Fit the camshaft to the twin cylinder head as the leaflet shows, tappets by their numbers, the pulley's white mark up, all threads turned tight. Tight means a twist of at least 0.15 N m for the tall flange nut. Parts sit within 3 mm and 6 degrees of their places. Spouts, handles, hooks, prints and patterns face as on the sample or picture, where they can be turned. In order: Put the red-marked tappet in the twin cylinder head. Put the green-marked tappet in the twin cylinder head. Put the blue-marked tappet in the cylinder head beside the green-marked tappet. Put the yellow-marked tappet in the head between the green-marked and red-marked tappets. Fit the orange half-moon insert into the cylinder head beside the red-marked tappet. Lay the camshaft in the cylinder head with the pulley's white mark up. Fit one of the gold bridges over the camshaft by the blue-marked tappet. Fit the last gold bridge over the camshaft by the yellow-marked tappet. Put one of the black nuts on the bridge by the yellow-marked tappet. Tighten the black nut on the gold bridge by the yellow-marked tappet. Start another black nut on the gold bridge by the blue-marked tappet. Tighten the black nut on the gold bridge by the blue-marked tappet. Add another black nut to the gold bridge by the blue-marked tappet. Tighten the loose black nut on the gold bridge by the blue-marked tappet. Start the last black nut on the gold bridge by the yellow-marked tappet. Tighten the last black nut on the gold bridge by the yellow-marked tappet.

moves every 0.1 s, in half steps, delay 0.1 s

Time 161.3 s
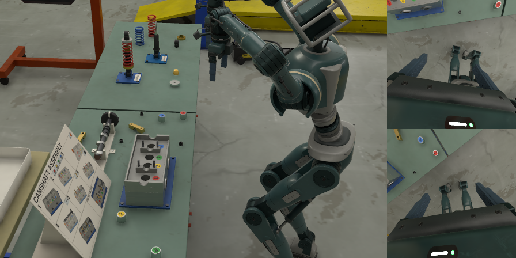C533 R523714750501600500539499592110e586672789 L523709671500600500539500592110e558663605

hold
L498500499
L496500495500498500500
L493500487502496501500
L490500477504492501500
L487500467506488499500e514512475
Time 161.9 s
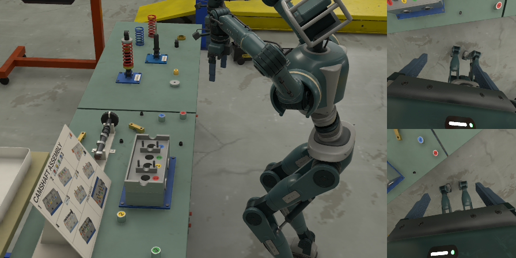C533 R523714751501600500539499592110e586672789 L523709670500600501537500593110e558663604

L485502461506486499500e517514471
L482504454506484499500e517522465
L480510444508482499500e519530459
L479514439510482497500e520536455
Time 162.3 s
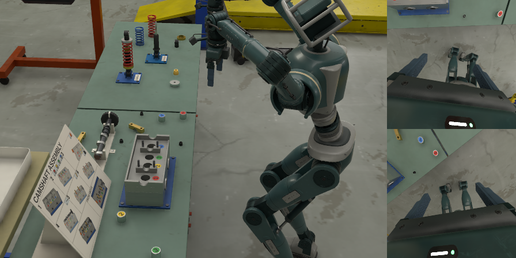C533 R523714751501600500539499592110e586672789 L520710662500600505528495596110e561667597

L483520437511480496500e518544453
L483528437512480494500e516552452
L485536438513482493500e515558454
L487544445514484491500e510564457
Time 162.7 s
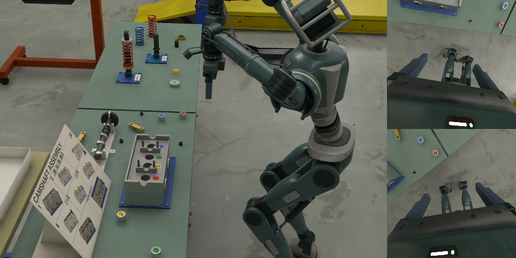C533 R523714750501600500539499592110e586672789 L516714648502599514513486598110e565677587

L491554453514486488500e505572461
L492564461514488485500e498576466
L494570475514492485500e491580473
L494576491515496484500e483588479
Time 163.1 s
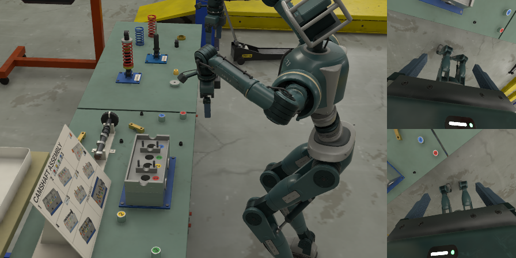C533 R523714750501600500539499592110e586672789 L513726638508596525501474597110e566692579

L498582506513502483500e476588489
L500582523511508483500e463582502
L502576537508512483500e456578512
Re498500499 L503574552507516485500e449578521
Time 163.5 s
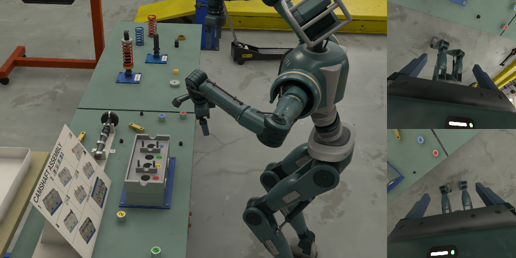C533 R523714750501600500539499592110e586672789 L513742639520592535498465593110e561710576

L503570562504520488500e444570530
L500562576502522491500e433558545
L497558583500522493500e431546553
L491554594500522497500e430540562
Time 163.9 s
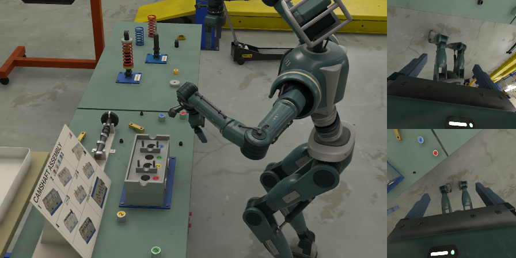C533 R523714750501600500539499592110e586672789 L513757652534588534508461592110e548726583

L485550599496522502500e427526573
L478548604494520508500e427516583
L473542605493516512500e433504585
L472540599493514515500e441494583
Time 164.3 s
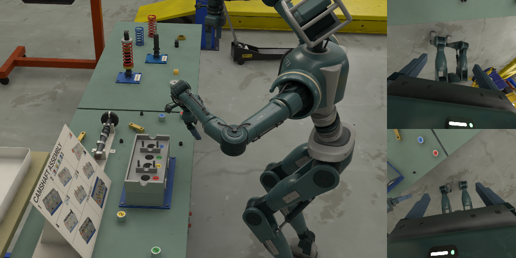C533 R523714750501600501539499592110e586672789 L510768674538589526523464590110e532732598

L471534591491514518500e450488582
L471528584490514520500e457482583
L472524579490512523500e464478580
L473518568490512523500e471472574
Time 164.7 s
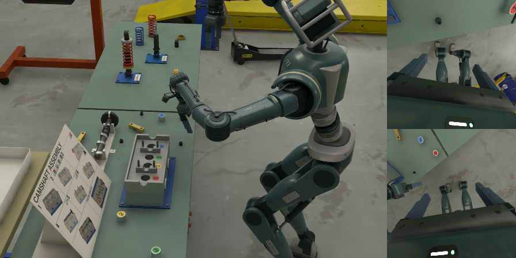C533 R523714750501600500539499592110e586672789 L504776694529594515538474589110e520730617

L475514559490512523500e479472564
L474510551490510523500e485474556
L476506542491508521500e488476551
L479502534493508520500e492474544
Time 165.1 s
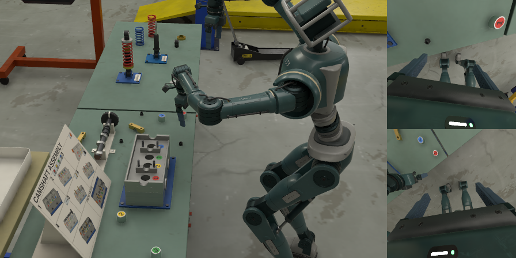C533 R523714751501600500539499592110e586672789 L499779707514599506548488587110e515724632

L484500528495506516500e494474534
L487500520496504512500e497482528
L489500514497504508500e498490519
L494500508499504504500
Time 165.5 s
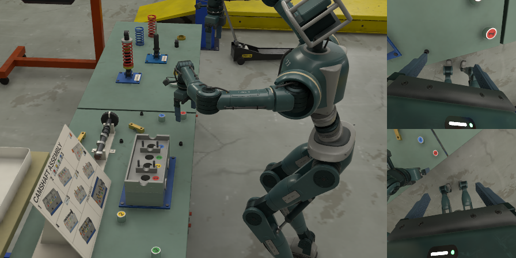C533 R523714750501600500539499592110e586672789 L495779713502600501553498585110e514719640

hold
hold
hold
L499498514
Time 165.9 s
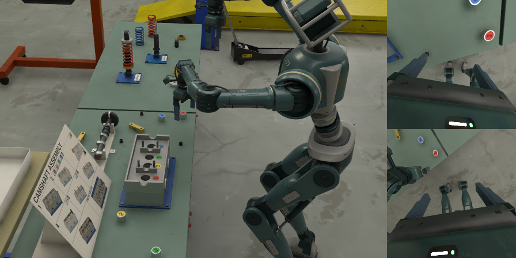C533 R523714750501600500539499592110e586672789 L494779714500600500555500584110e514718641

L494498534499498502460
L491502561499498502460
L487510583500500500460
L486520595500500500460
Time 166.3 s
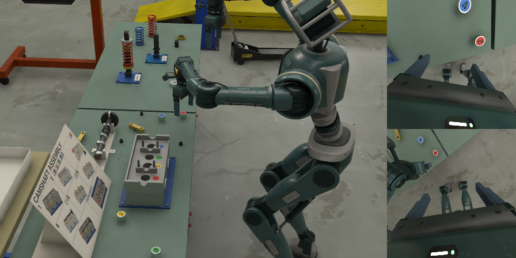C533 R523714750501600500539499592110e586672789 L493780724500600500554500584094e514719649

L487532593500500500460
L489546574502500501466
L490556553500500503500e522524567
L494550528
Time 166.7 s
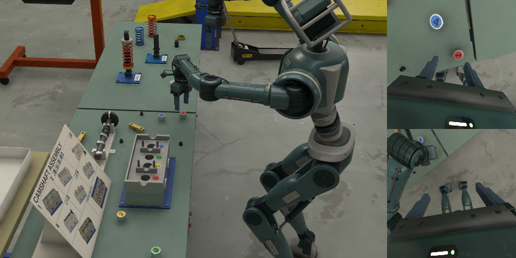C533 R523714751501600500539499592110e586672789 L490788741500600500554500584057e517723670

L498534509
L498520499
L498512499
hold
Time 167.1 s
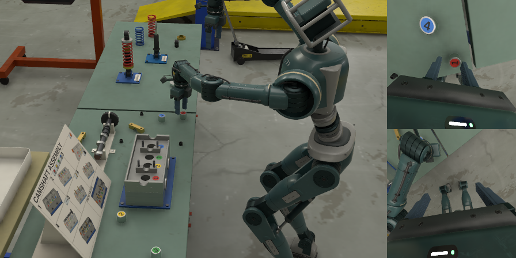C533 R523714750501600500539499592110e586672789 L490794743500600499554501584046e519727675

hold
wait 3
L509504504
L518510509501500498500
L517516508
